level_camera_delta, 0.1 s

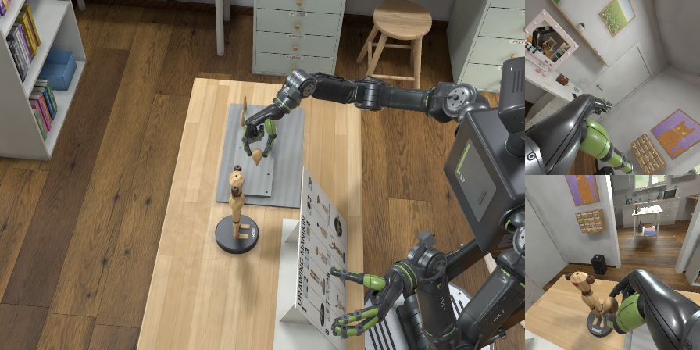R 21 1333 1111, -6 70 -71, -100 0 8, 16, tips 15 25 124, 15 67 125, 7 45 63, -10 42 56, -22 42 51. L 175 1113 565, -100 -2 2, 2 9 100, 96, tips 15 12 123, 21 -106 124, 4 -106 125, -13 -107 122, -28 -104 102. Base. Camera 1599, 2 79 61, 100 -3 0

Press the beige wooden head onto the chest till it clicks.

R482471475500500501485t501509498i501492498r500500500l500500500 L500500500500500500500 B500500500
